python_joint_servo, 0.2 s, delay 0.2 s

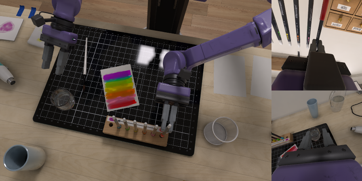R joints 161 40 13 127 -122 -46 -60, 579 -291 933, 84 -12 -53, -14 -99 0, 39. L joints 109 27 55 102 -155 -85 -35, 681 98 937, 100 2 2, -2 100 0, 8. Torso joints 601. Base. Camera 791 46 1499, -33 -10 -94, -24 97 -2
right.servo_j([2.814, 0.702, 0.229, 2.209, -2.138, -0.806, -1.053])
right.gripper.move(0.039)
left.servo_j([1.899, 0.468, 0.959, 1.784, -2.698, -1.480, -0.610])
left.gripper.move(0.008)
torso.move(0.601)
base.move(0.000, 0.000, 0.000)

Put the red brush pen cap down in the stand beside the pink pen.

left.servo_j([1.888, 0.462, 0.955, 1.776, -2.688, -1.487, -0.605])
left.gripper.move(0.000)
